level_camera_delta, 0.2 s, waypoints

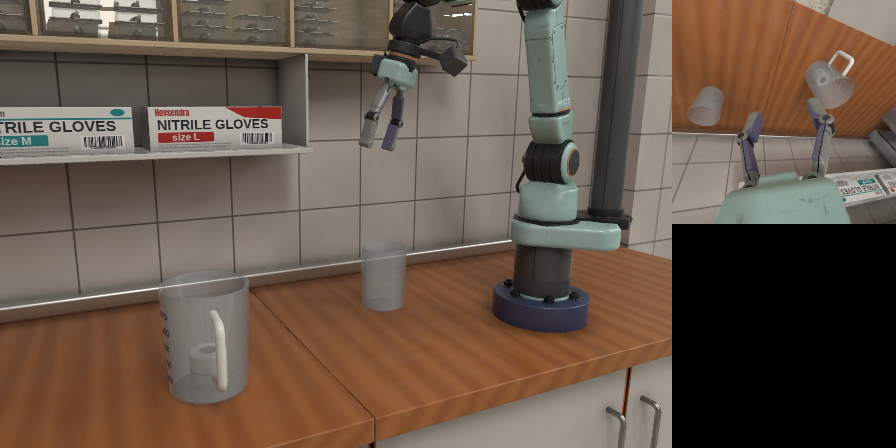R 58 45 755, -27 96 2, -52 -13 -84, 54. Camera 386, 0 21 98, 100 0 0

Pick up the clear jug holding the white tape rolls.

R475506495489546505501
